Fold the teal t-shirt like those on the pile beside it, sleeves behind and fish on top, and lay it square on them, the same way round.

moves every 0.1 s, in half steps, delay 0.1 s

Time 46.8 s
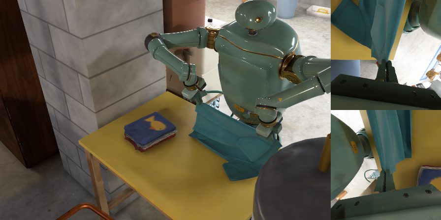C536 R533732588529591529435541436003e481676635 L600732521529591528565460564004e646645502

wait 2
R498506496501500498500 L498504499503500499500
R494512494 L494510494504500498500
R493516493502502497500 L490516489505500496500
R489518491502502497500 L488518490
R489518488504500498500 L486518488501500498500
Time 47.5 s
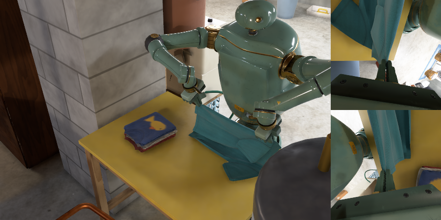C536 R532735587531590530436543437003e481678634 L599735519531590531564456563004e642647501

R487518487 L485518483501500498500
R485518486501500498500 L483520482502502497500
R484520485501502498500 L480520482e476520489
R484520485503502499500 L479518481503500499500e483530486
R485520486503502499500 L480520480503500499500e485534486
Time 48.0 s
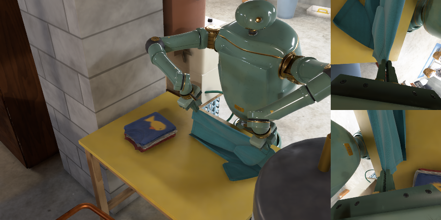C536 R528740583533589532436545438003e482680631 L594740514533589532564454562004e635652498

R487520487 L482520481
R486520488 L482520481500502500500
R486520488500500500500 L482520483
R488520490 L485522486
R490520489500502500500 L485520486
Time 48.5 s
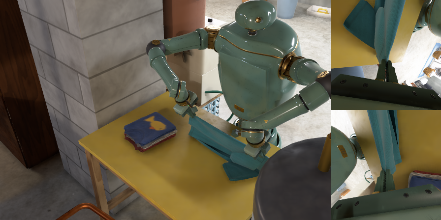C536 R524746579533588533436547439003e483683628 L589746509534588533564453561004e629657496

R492518490 L487518487502502501500
R493516493 L490516489
R493512496 L493514493
R497506498 L495506497
hold
